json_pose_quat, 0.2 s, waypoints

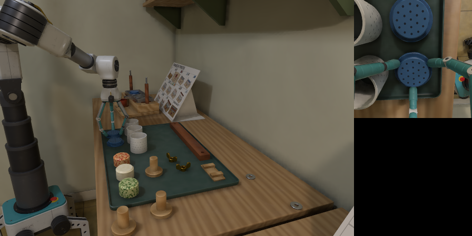R 317 -433 23, 0 0 -100, -61 80 0, 55, tips 0 -33 199, 30 18 199, -30 17 200. Base. Camera -89 -1382 426, 60 74 -32, 78 -63 1
{"arm": {"position": [0.317, -0.433, 0.023], "rotation": [0.001, 0.320, -0.948, 0.000], "gripper": 0.055, "thumb": [0.000, -0.033, 0.199], "index": [0.030, 0.018, 0.199], "middle": [-0.030, 0.017, 0.200]}, "base": [0.000, 0.000, 0.000]}

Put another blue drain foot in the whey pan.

{"arm": {"position": [0.317, -0.433, 0.022], "gripper": 0.039, "thumb": [0.000, -0.027, 0.198], "index": [0.020, 0.012, 0.197], "middle": [-0.020, 0.012, 0.197]}}
